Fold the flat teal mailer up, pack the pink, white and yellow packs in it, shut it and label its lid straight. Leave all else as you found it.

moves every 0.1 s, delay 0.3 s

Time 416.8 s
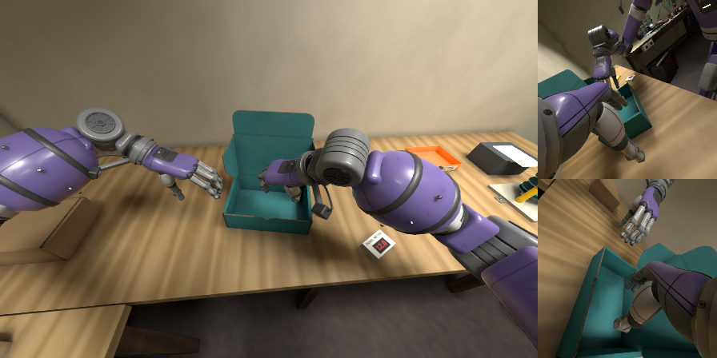C546 R507589323509596525411497545068t515507625i521591626m504590626r488590622e589568275 L452587321525597497404525510090t515506624i521401625m504401625r488400621e385554263 E500546

R549499496497519502500
R549500501498519502500
R548500502499519502500
R547501502499519501500
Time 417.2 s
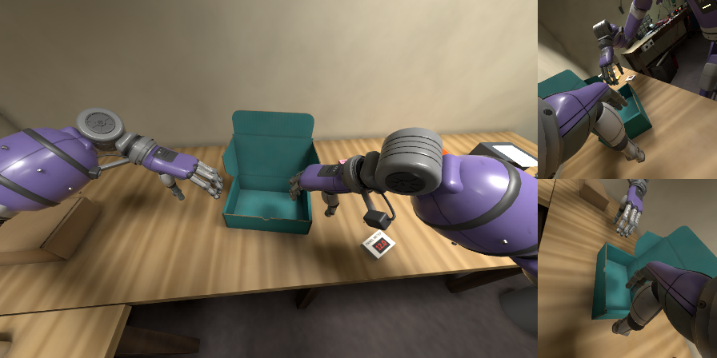C546 R525586313506599513420497559071t515504625i521590626m504590626r488590622e605563262 L452587321525597497404525510090t515506624i521401625m504401625r488400621e385554263 E500546

R548501502499520501500
R549500502499520501500
R548500502500519502500
R548500502500519502500
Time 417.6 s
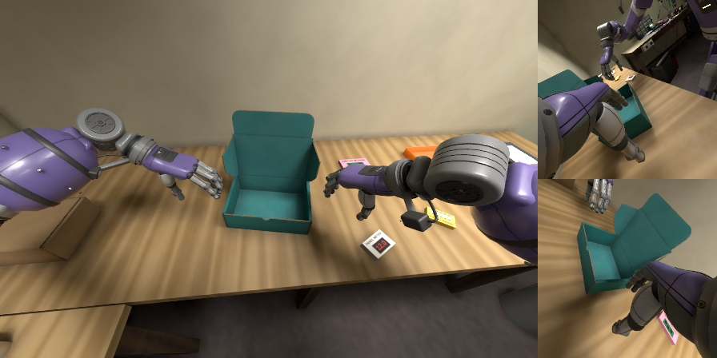C546 R544586313506599509438496579071t515504625i521590626m504590626r488590622e616553247 L452587321525597497404525510090t515506624i521401625m504401625r488400621e385554263 E500546

R548500502499520501500
R548500502499520501500
R547500502499519502500e499463484
R548500502499519502500
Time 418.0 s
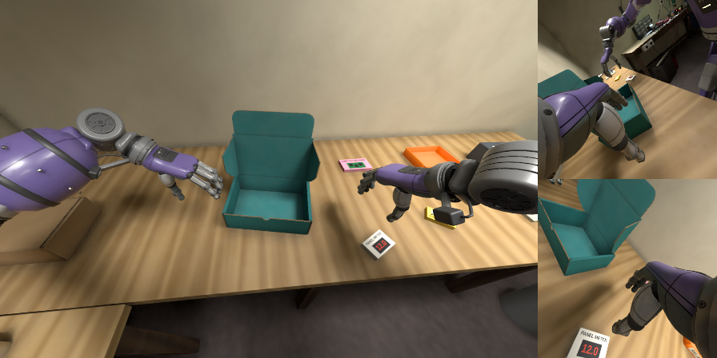C546 R564586314505600507462496593071t515504625i521590626m504590626r488590622e622535233 L452587321525597497404525510090t515506624i521401625m504401625r488400621e385554263 E500546

R548500502499519501500
R548501501499519501500
R548500502500520501500
R549499502500520501500
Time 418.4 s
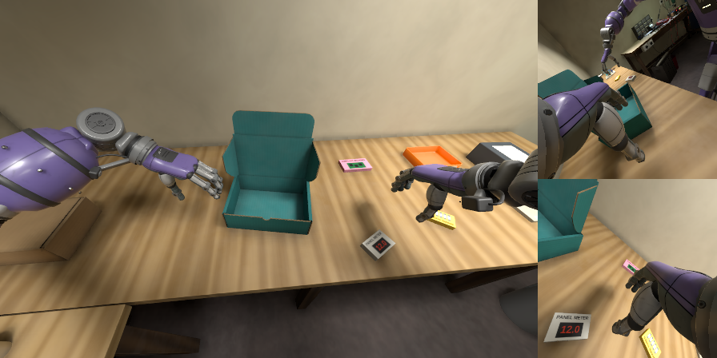C546 R584586315504600504489496599071t515504625i521590626m504590626r488590622e623519226 L452587321524597497404525510090t515506624i521401625m504401625r488400621e385554263 E500546

R548500502499520501500
R547500501499519502500
R548501502499519502500
R547505502499519501500
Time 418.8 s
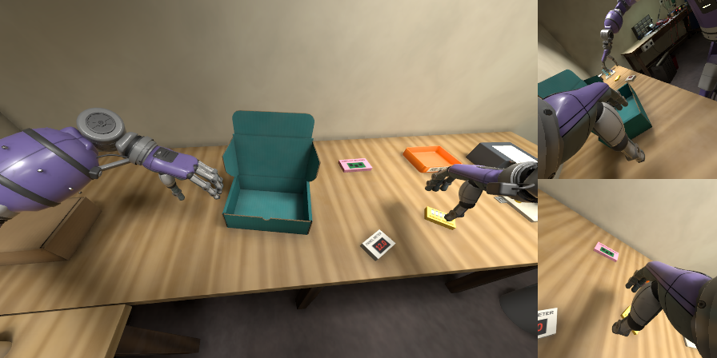C546 R604586315503600502517497598071t515504625i521590626m504590626r488590622e621512223 L452587321524597497404525510090t515506624i521401625m504401625r488400621e385554263 E500546

R541512502499517501500
R528522501500511500500
R511528500
R502522499
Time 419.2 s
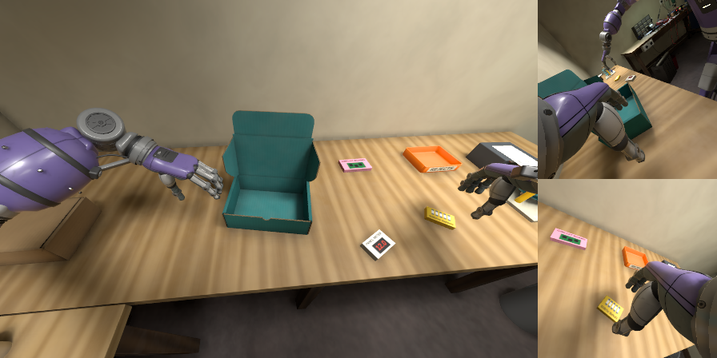C546 R623586316500600500543500590071t515504625i521590626m504590626r488590622e621512223 L452587321524597497404525510090t515506624i521401625m504401625r488400621e385554263 E500546

R499509500500500500500
hold
hold
R493509507500501500500r500501500
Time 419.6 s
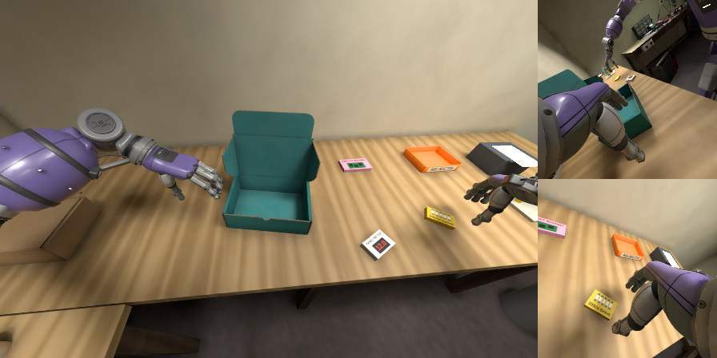C546 R630596316500600500551500586071t515504625i521590626m504590626r488590622e622517225 L452587321524597497404525510090t515506624i521401625m504401625r488400621e385554263 E500546

R486519514
R483529515500501500500
R487533512
R492533507
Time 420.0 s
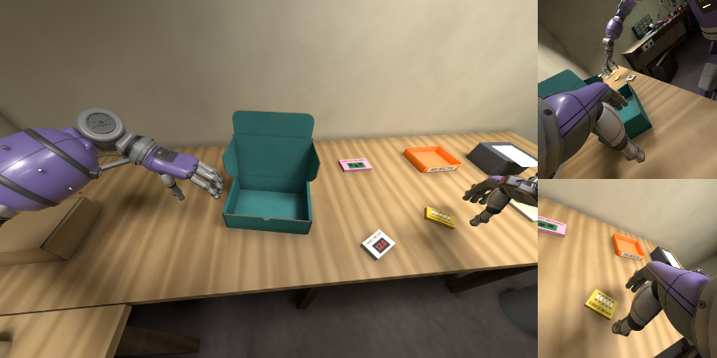C546 R629597317500600500552500585071t515504625i521590626m504590626r488590622e623519226 L452587321524597497404525510090t515506624i521401625m504401625r488400621e385554264 E500546

R497527503
R499515500
R500506500
hold
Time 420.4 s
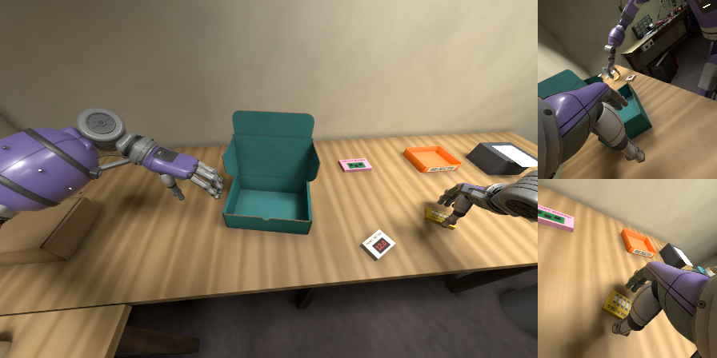C546 R624609322500600500553501585071t515504625i521590626m504590626r487591622e623533231 L452587321524597497404525510090t515506624i521401625m504401625r488400621e385554263 E500546

Rt500502500i500498500m500497500r500498500
Rt500504500i500496500m500495500r500496500
Rt500504500m500495500
Rt500504500i500496500m500495500r500496500
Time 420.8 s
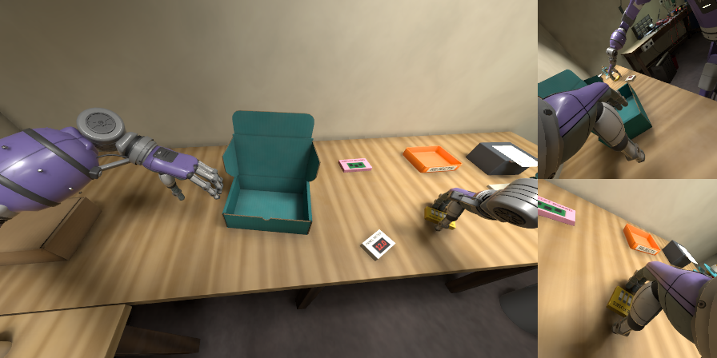C546 R623613322500600500553500585071t515504625i521590626m504590626r487591622e622536232 L452587321524597497404525510090t515506624i521401625m504401625r488400621e385554263 E500546

Rt500504500i500496500m500495500r500496500
Rt500504500i500496500m500495500r500496500
Rt500504500i500496500m500495500r500495500
Rt500504500i500495500m500495500r500495500
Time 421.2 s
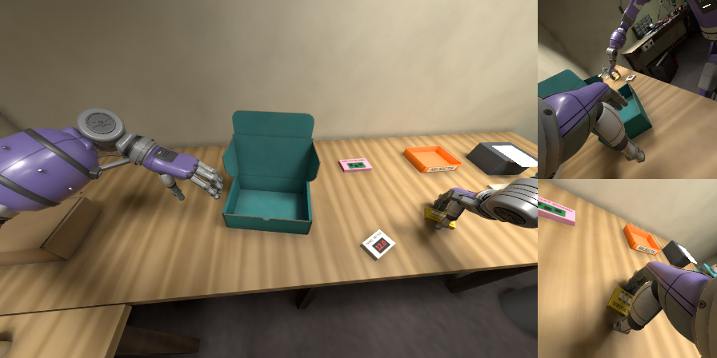C546 R623613322500600500553500585061t515508625i521585626m504583626r488586622e622536232 L452587321524597497404525510090t515506624i521401625m504401625r488400621e385554263 E500546

Rt500504500i500495500m500495500r500495500
Rt500504500i500495500m500494500r500495500
Rt500504500i500494500m500494500r500494500
Rt500504500i500494500m500494500r500494500
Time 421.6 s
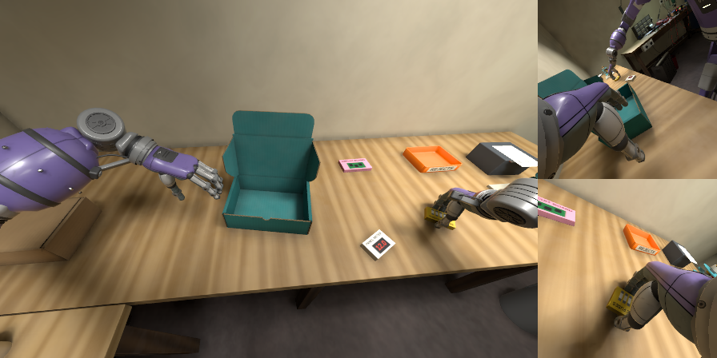C546 R623613322500600500553500585050t515513625i521579626m504577626r488580622e622536232 L452587321524597497404525510090t515506624i521401625m504401625r488400621e385554263 E500546

Rt500499500i500494500m500500499r500494500
Rt500501499i500499499m500498499r500493500
Rt500507499i500498499m500497499r500494500
Rt500513498i500496499m500496499r500498499
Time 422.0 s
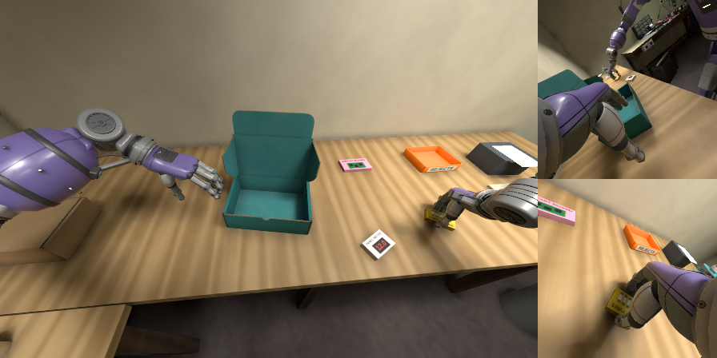C546 R623613322500600500553500585042t515515625i521573626m504572626r488573622e622536232 L452587321524597497404525510090t515506624i521401625m504401625r488400621e385554263 E500546

Rt500515498i500495499r500498499
Rm500496499
Ri500494499
hold
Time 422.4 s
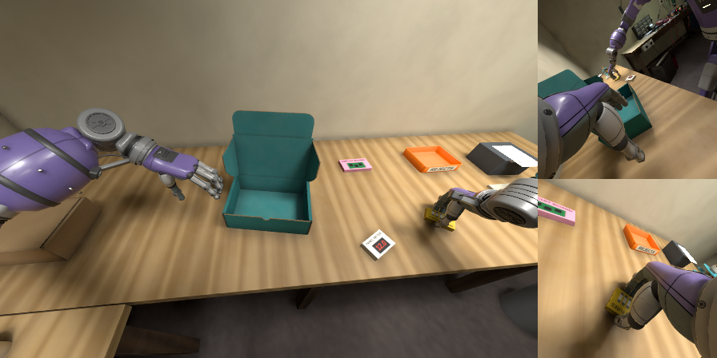C546 R623613322500600500553500585041t516516624i521572625m504571625r487570622e622536232 L452587321524597497404525510090t515506624i521401625m504401625r488400621e385554263 E500546

Rt499512498
R500497500
R500485500
R500469500
R500454500
R498448499500499500500
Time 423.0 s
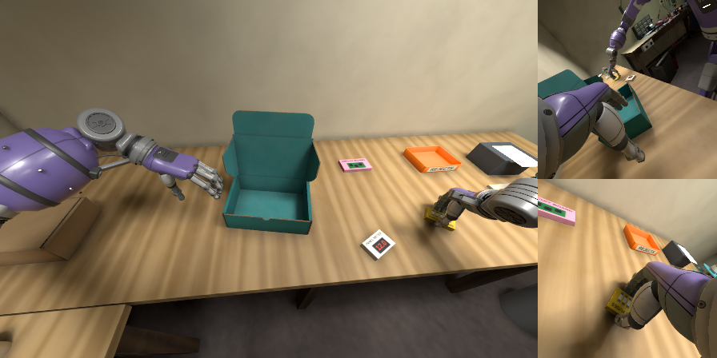C546 R623613322500600500553500585040t516516624i521572625m504571625r487570622e622536232 L452587321524597497404525510090t515506624i521401625m504401625r488400621e385554263 E500546

R492451498500495500500
R484458496500490500500
R476476494500484500500
R471490494500481500500
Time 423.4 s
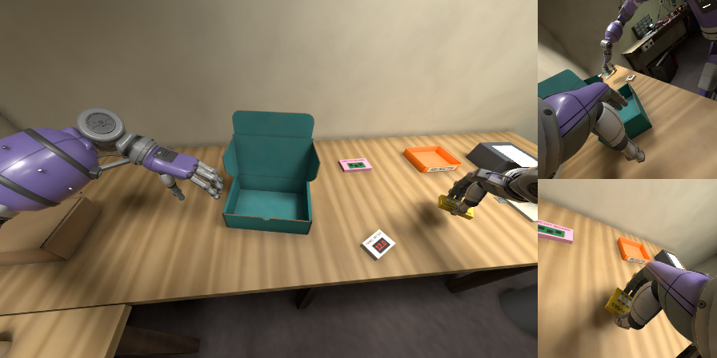C546 R623594322500600500552500585040t516516624i521572625m504571625r487570622e623526229 L452587321524597497404525510090t515506624i521401625m504401625r488400621e385554263 E500546

R469499493499480500500e499493495
R469500493500480501500e499496495
R469500493500480501500e499495496
R469500493500480500500
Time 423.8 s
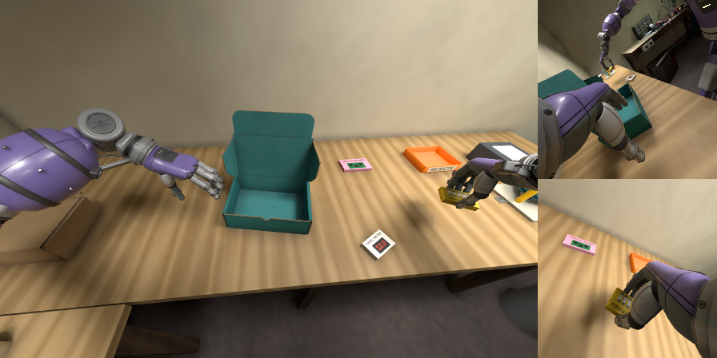C546 R613585320501600500531500595040t516516624i521572625m504571625r487570622e622517226 L452587321524597497404525510090t515506624i521401625m504401625r488400621e385554263 E500546

R468500492500480500500
R469500493500480500500t498512499i500495499
R469500493500480501500
R469500493500480501500
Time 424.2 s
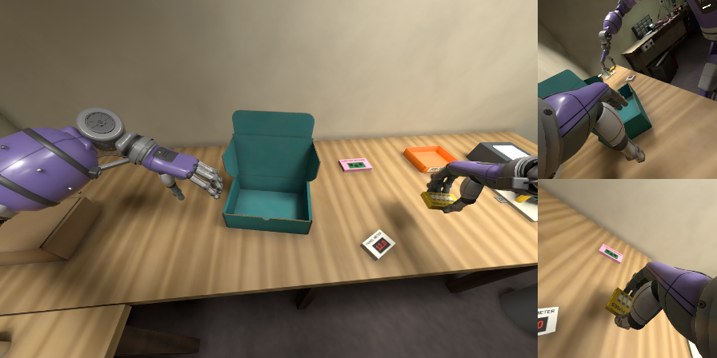C546 R600585316501600500503500600040t516516624i521572625m504571625r487570622e622515224 L452587321524597497404525510090t515506624i521401625m504401625r488400621e385554263 E500546

R468500492499480500500
R468500493499480500500
R468500493500480500500
R469500493500480501500
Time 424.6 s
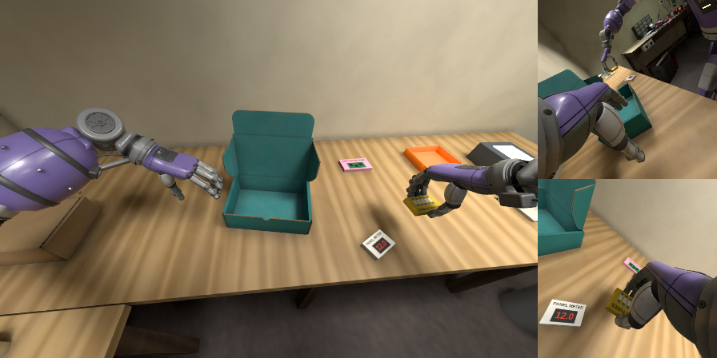C546 R587585313500600501475500597040t515516625i521571625m504571625r487570622e622515224 L452587321524597497404525510090t515506624i521401625m504401625r488400621e385554263 E500546

R469500492500480501500
R469500493500480500500
R468500493500480500500
R467500493500480500500
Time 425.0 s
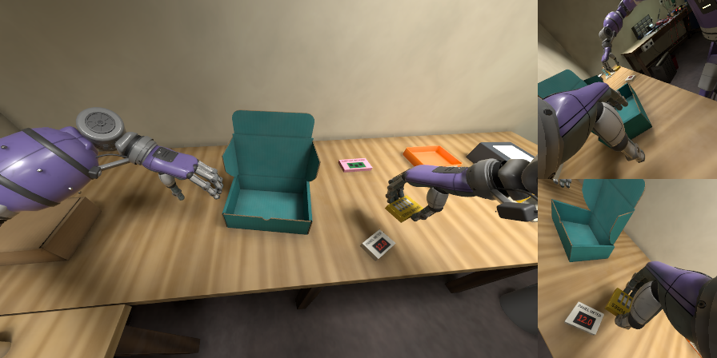C546 R574585310500600500449500586040t515516625i521571625m504571625r487570622e623519227 L452587321524597497404525510090t515506624i521401625m504401625r488400621e385554263 E500546

R464500494500482500500
R459500496500486500500
R451500501499496500500e486550535
R446501505499507500500
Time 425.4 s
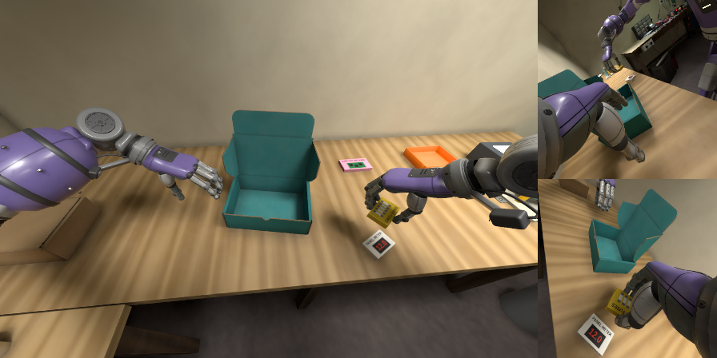C546 R561585307500600500427500568040t515516625i521571625m504571625r487570622e623530232 L452587321524597497404525510090t515506624i521401625m504401625r488400621e385554263 E500546

R444501510500515500500
R442502511500518501500
R445501512501519501500
R447501512501520500500
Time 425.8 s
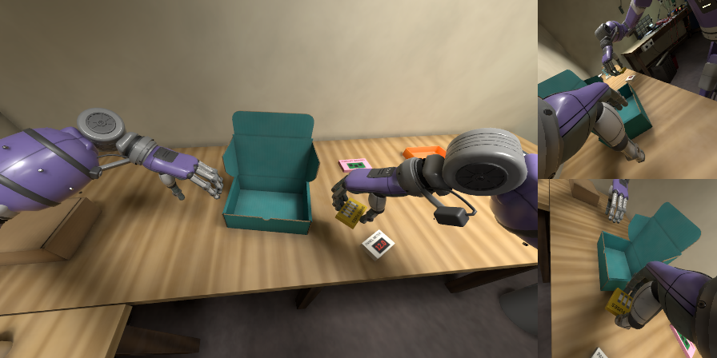C546 R541586308501600499426501567040t515516625i521571625m504571625r487570622e617550245 L452587321524597497404525510090t515506624i521401625m504401625r488400621e385554264 E500546

R452502514500520500500
R457503516500521500500
R462503516500521500500
R465503517501520500500
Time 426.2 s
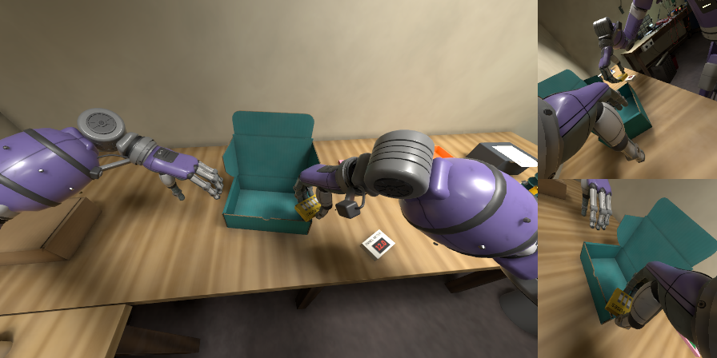C546 R518586313500600500446500584040t515516625i521571625m504571625r487570622e599567266 L452587321524597497404524510090t515506624i521401625m504401625r488400621e385554264 E500546

R466504517501519500500
R467505517500520500500
R467505517500520500500
R467504517501519500500e455497516
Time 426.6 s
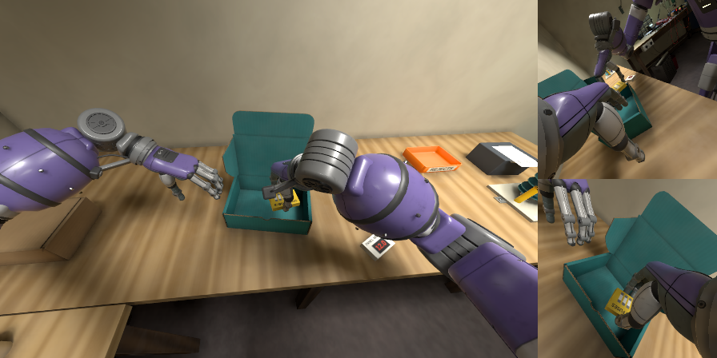C546 R503588320500600500473500596040t515516625i521571625m504571625r487570622e578573280 L452587321524597497404524510090t515506624i521401625m504401625r488400621e385554264 E500546

R473503514501516500500e466491515
R479503511500513500500e476488513
R488501506500507500500e487491507
R496500502
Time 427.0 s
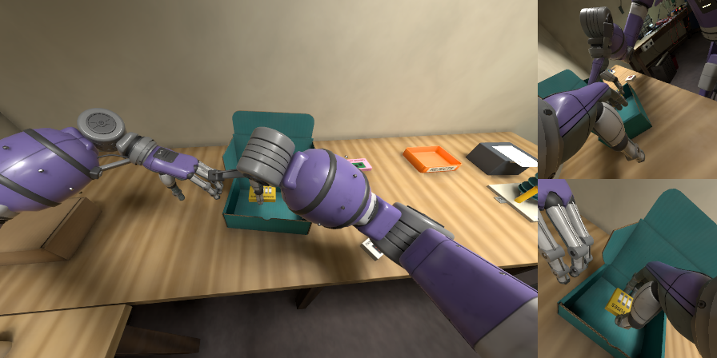C546 R490589327500600500500500600040t515516625i521571625m504571625r487570622e559574287 L452587321524597497404524510090t515506624i521401625m504401625r488400621e385554263 E500546

hold
hold
hold
R500510501e505499501 L495499499500495502500
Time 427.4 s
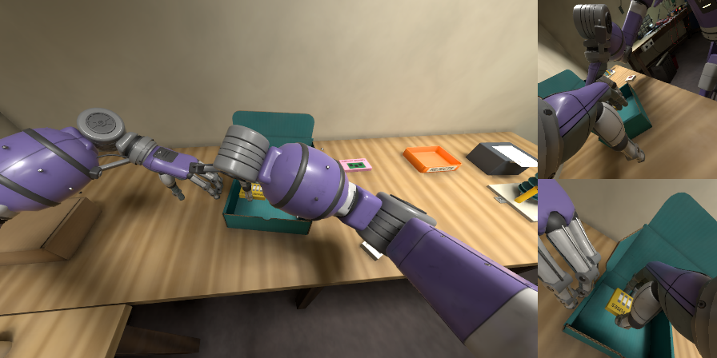C546 R485590329500600500509500600040t515516625i521571625m504571625r487570622e552570290 L452587321524597497404525510090t515506624i521401625m504401625r488400621e385554263 E500546

R500520501e509497501 L491499498500491505500
R500527500e511495502 L486498496499487507500
R499529500t500513498r501497499e509499499 L484498495499485507500
R500531500e506506495 L483498495499483508500
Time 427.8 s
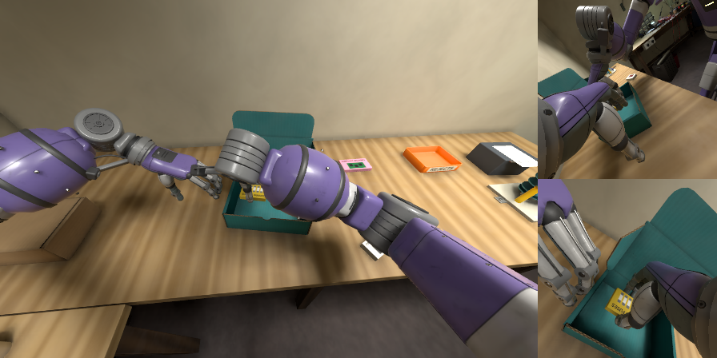C546 R486593330500600500509500600040t515516625i521571625m504571625r487570622e552570290 L451587321523597498403523506090t515506624i521401625m504401625r488400621e385553263 E500546

R499530500500501501500e503510493 L482498495499483508500
R500525500 L483498495498484508500
R500518500 L483498495498484508500
R500512500 L486498497499487507500
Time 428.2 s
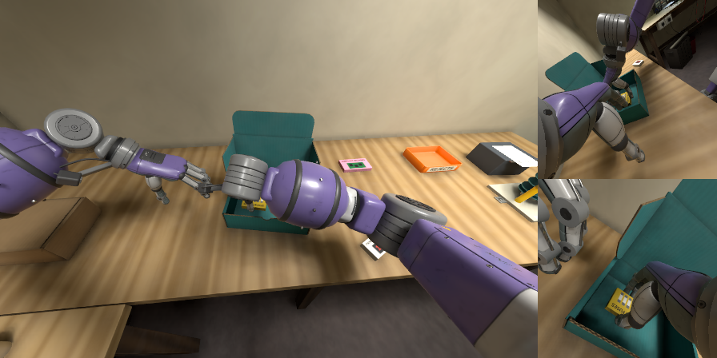C546 R485604330500600500509500600040t515516624i521571625m504571625r488570622e556570290 L444586319512599501402512485090t515506624i521401625m504401625r488400621e379548256 E500546

R500508500t500509499i499497500r500498499 L489499497500490505500
R500504501t500503500i500499500m500499500r500499500 L494500498500494503500
Rt500499500i500501500m500501500r500501500
Rt500499500r500502500 L500500500
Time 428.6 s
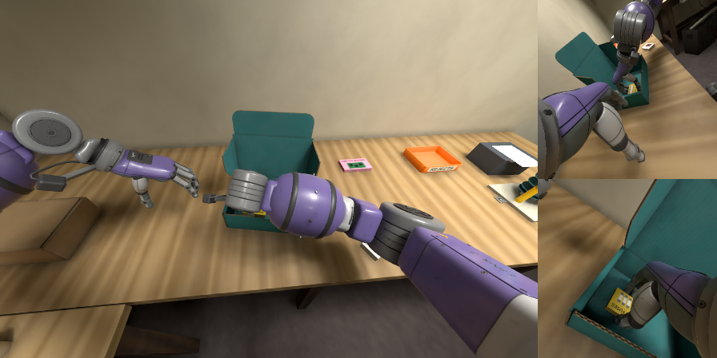C546 R485612330500600500510500600040t515516625i521571625m504571625r488570622e556573288 L437585317502600500406502465090t515506624i521401625m504401625r488400621e376543249 E500546

Rt500499500i500502500m500502500r500502500
Rt500498500i500502500m500503500r500503500
Rt500495500i500506500m500507500r500507500
Rt499497500i500507500m500508500r500510500
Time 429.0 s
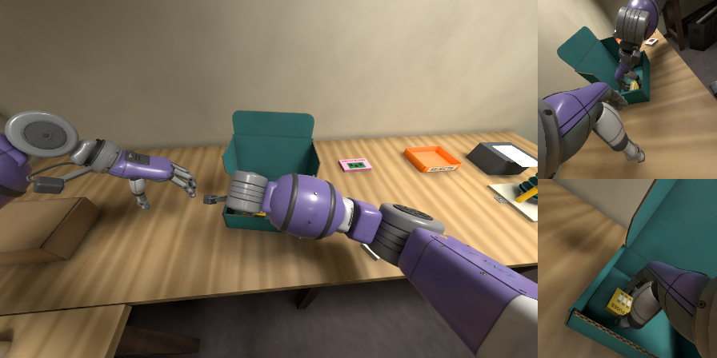C546 R485612330500600500510500600044t516514625i521573625m504572625r488572622e556574287 L436585317500600500408500461090t515506624i521401625m504401625r488400621e375542248 E500546

Rt499500500
hold
Rr500501500
hold
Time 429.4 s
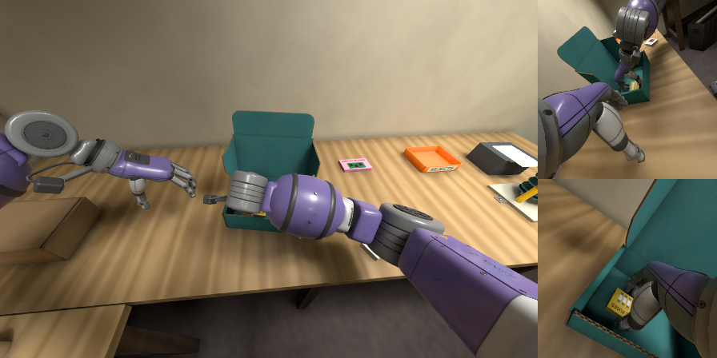C546 R485612330500600500510500600054t515510625i521580625m504580625r488580622e556574287 L436585317500600500408500461090t515506624i521401625m504401625r488400621e375542248 E500546

hold
R500486499t500495500i500506500m500505500r500505500
R500471498t500490500i500510500m500510500r500510500
R501457497500499500500i500509500
R504453495500497499500e502480512
R514460491500491499500e517481508
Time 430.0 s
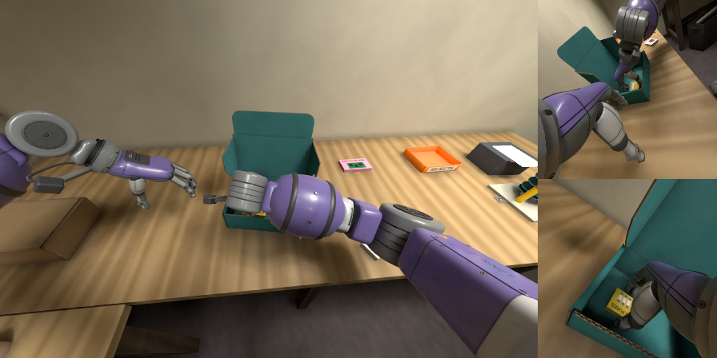C546 R485611330500600500510500600057t515511625i521582625m504583625r488583622e556573288 L436585317500600500408500461090t515506624i521401625m504401625r488400621e375542248 E500546

R524472487500486500500e534487500
R531485484500482500500
R532491484500481500500
R532495484499481500500
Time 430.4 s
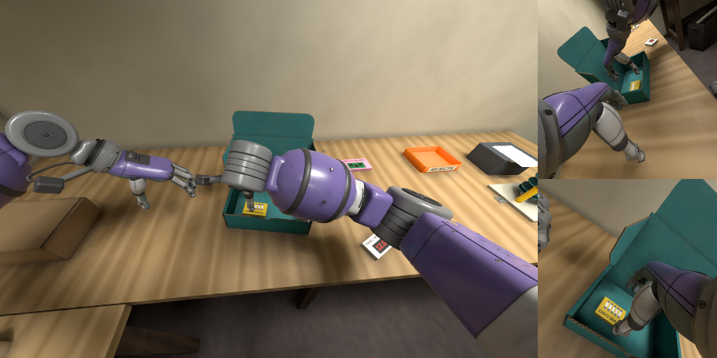C546 R487593328500600500504500600074t515502625i521591625m504591625r488592622e559567292 L436585317500600500408500461090t515506624i521401625m504401625r488400621e375542248 E500546

R531495484499481500500
R532495484499481500500
R533495484500482500500
R539496484500484500500
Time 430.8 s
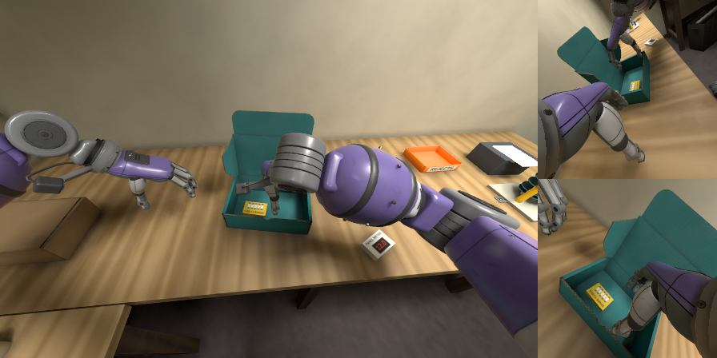C546 R500588321500600501478499598074t515502625i521591625m504591625r488592622e577564286 L436585317500600500408500461090t515506624i521401625m504401625r488400621e375542248 E500546

R546497485500486500500e552477458
R551498488499491500500e550472453
R552499491
R554500493
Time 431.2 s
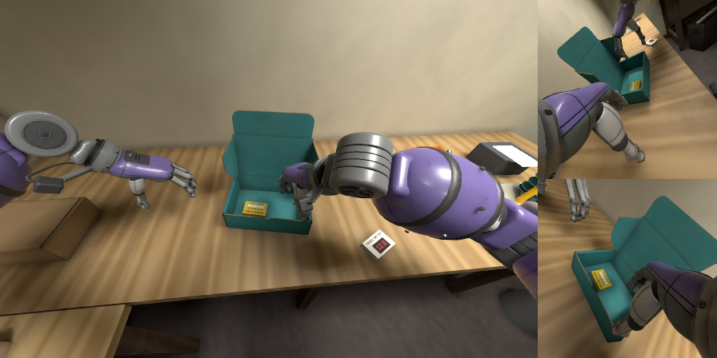C546 R517586313500600501452499588074t515502625i521591625m504591625r488592622e602557270 L436585317500600500408500461090t515506624i521401625m504401625r488400621e375542248 E500546

R553500493
R555500493500500500500
R555500493
R554500493
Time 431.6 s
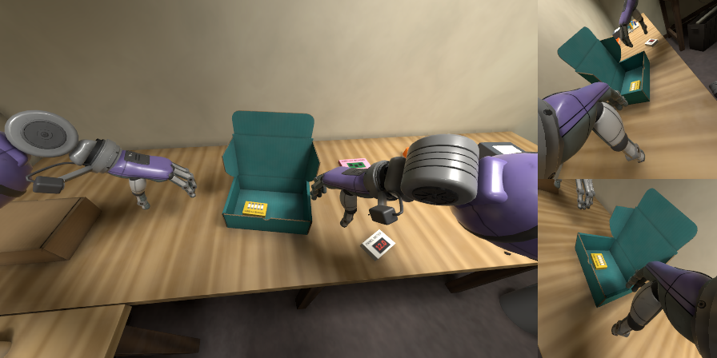C546 R538586310500600500447500585074t515502625i521591625m504591625r488592622e617544249 L436585317500600500408500461090t515506624i521401625m504401625r488400621e375542248 E500546

R553500493
R552505493
R546512494
R529522496
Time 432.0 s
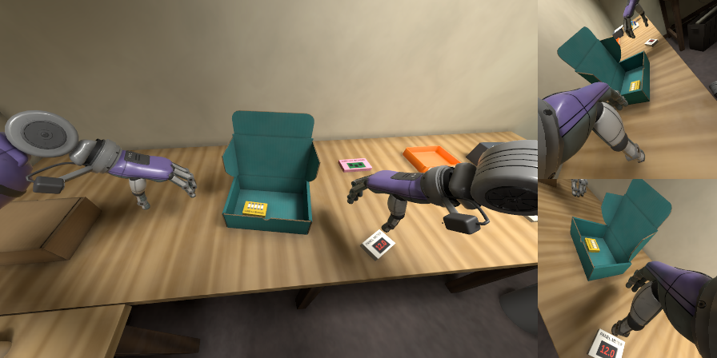C546 R557586307500600500447500585074t515502625i521591625m504591625r488592622e623532233 L436585317500600500408500461090t515506624i521401625m504401625r488400621e375542248 E500546

R512528498
R502521500
R500508501
hold
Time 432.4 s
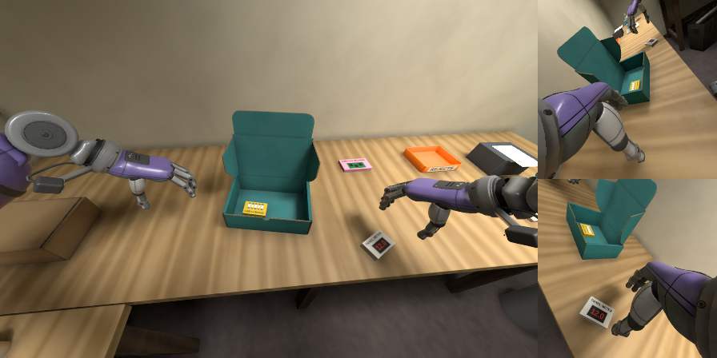C546 R575590305499600500447499585074t515502625i521591625m504591625r488592622e623520222 L436585317500600500408500461090t515506624i521401625m504401625r488400621e375542248 E500546

R499500499
R498502499t500501500
R491509494500499500500t500503500i500498500m500499500
R483518490t500501500i500499500m501500500
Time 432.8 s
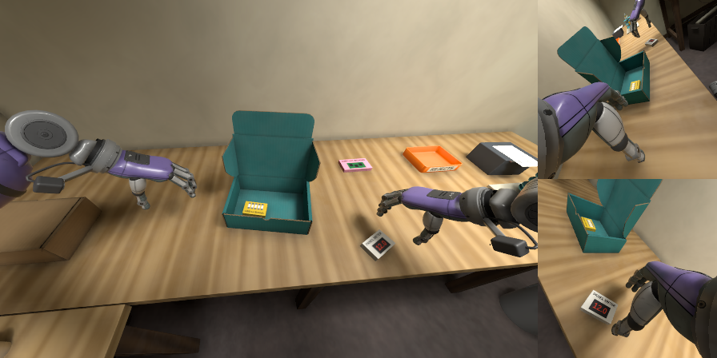C546 R576596305500600500447500585074t515502625i521591625m504591625r488592622e623522224 L436585317500600500408500461090t515506624i521401625m504401625r488400621e375542248 E500546

R481527489m501500500
R484533490i500501500m500501500
R491532494500499500500m499500500
R497527497
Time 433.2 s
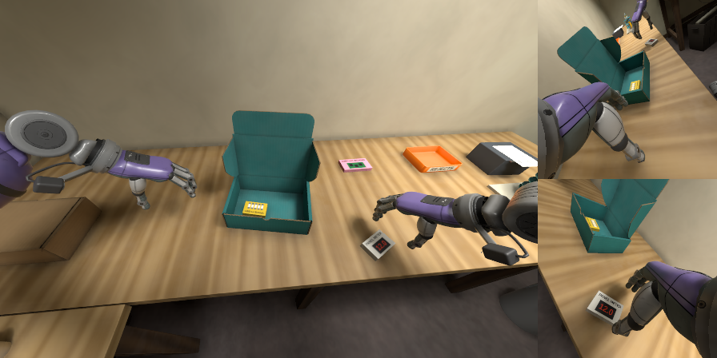C546 R572599302500600500446500584072t515503625i521590625m504591625r488592622e623523224 L436585317500600500408500461090t515506624i521401625m504401625r488400621e375542248 E500546

R500515500
R500506500
hold
Rt500501500i500497500m500497500r500498500
